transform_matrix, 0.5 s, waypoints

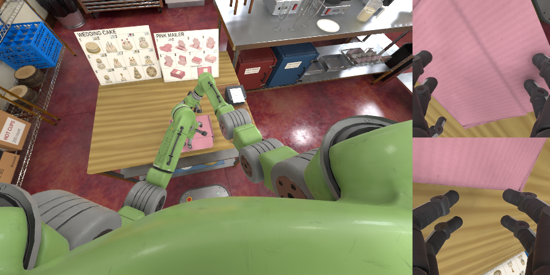R 620 42 863, -6 57 -82, -30 77 56, 50, tips 18 -33 147, 18 33 147, -18 33 147, -18 -33 147. L 452 9 889, 14 -10 -99, -80 58 -17, 117, tips 19 68 147, 18 -66 147, -18 -66 147, -18 66 147. Base. Camera 115 12 1597, 40 -9 -91, -19 -98 2
right matrix: -0.952 -0.299 -0.064 0.620 -0.281 0.774 0.568 0.042 -0.120 0.559 -0.821 0.863; gripper: 0.050; thumb: 0.018 -0.033 0.147; index: 0.018 0.033 0.147; middle: -0.018 0.033 0.147; ring: -0.018 -0.033 0.147
left matrix: -0.586 -0.798 0.137 0.452 -0.810 0.578 -0.100 0.009 0.000 -0.170 -0.985 0.889; gripper: 0.117; thumb: 0.019 0.068 0.147; index: 0.018 -0.066 0.147; middle: -0.018 -0.066 0.147; ring: -0.018 0.066 0.147
base: 0.000 0.000 0.000

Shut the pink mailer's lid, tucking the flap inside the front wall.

right matrix: -0.952 -0.298 -0.065 0.612 -0.281 0.773 0.568 0.039 -0.119 0.559 -0.820 0.842; thumb: 0.019 -0.034 0.146
left matrix: -0.583 -0.799 0.145 0.447 -0.812 0.575 -0.100 0.006 -0.004 -0.176 -0.984 0.889; gripper: 0.126; thumb: 0.018 0.076 0.146; index: 0.018 -0.074 0.147; middle: -0.018 -0.074 0.147; ring: -0.018 0.074 0.147
base: 0.000 -0.001 0.000
